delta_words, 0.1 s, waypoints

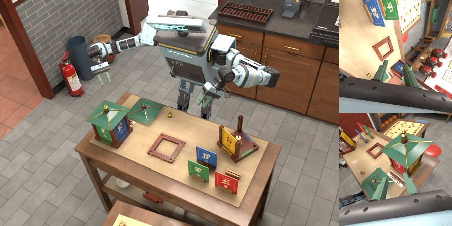R -515 1331 1580, 32 65 -69, -92 2 -40, 40. L 60 1263 1268, -64 71 -29, -64 -71 -29, 40. Base. Camera 1609, -6 72 69, 100 9 0

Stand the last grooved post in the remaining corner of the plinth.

R left 13 down 44 near 6 tipnear 2 ccw 8 tipright 1 L left 1 away 1 tipaway 0 B500501500
